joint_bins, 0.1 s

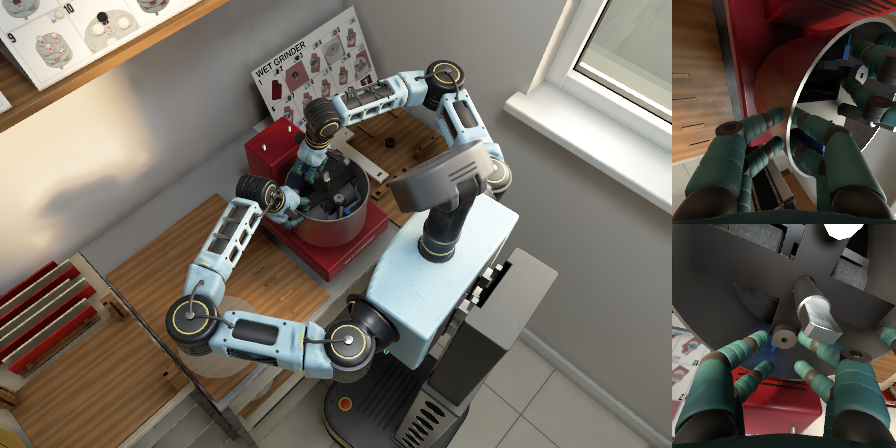R joints 96 43 -89 110 86 -87 -33, 477 -124 221, 18 4 -98, -19 98 0, 28, tips 19 -22 131, 19 22 131, -19 19 130, -19 -19 130. L joints 92 36 -90 109 -78 65 -24, 421 -11 212, -4 -46 -88, -8 -88 47, 0, tips 19 8 131, 19 -6 130, -19 -7 130, -19 7 130. Torso joints 750. Base. Camera -90 482 1311, 32 -41 -85, -78 -63 1

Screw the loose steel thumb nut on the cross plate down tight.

126 129 129 127 129 129 116 16 128 128 128 128 128 128 128 128 128 128 128 128 128 128 128 128 128 128 128 0 128 128 128 128 128 128 128 128 128 128 128 128 128 128 128 128
